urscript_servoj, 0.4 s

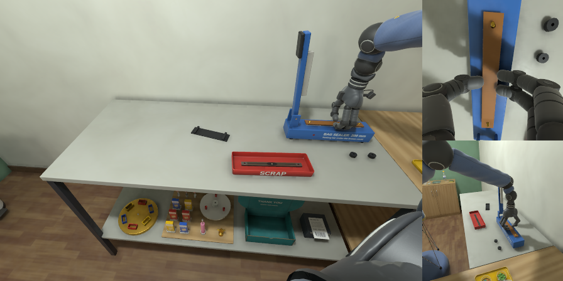R joints -10 117 -17 95 -60 24 -50, 541 -845 74, 0 0 -100, -86 50 -1, 22, tips 0 -27 159, 15 17 161, -15 17 161. Torso joints 566. Camera 130 -45 590, 69 -32 -65, -42 -91 -1
servoj([-0.1707, 2.0435, -0.2964, 1.6510, -1.0441, 0.4149, -0.8781])
rq_move(219)
set_thumb([0.000, -0.027, 0.159])
set_index([0.015, 0.017, 0.161])
set_middle([-0.015, 0.017, 0.161])
set_torso([0.566])

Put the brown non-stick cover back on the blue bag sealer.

servoj([-0.1673, 2.0439, -0.2991, 1.6526, -1.0440, 0.4142, -0.8783])
rq_move(199)
set_thumb([0.000, -0.034, 0.159])
set_index([0.015, 0.026, 0.161])
set_middle([-0.015, 0.026, 0.161])
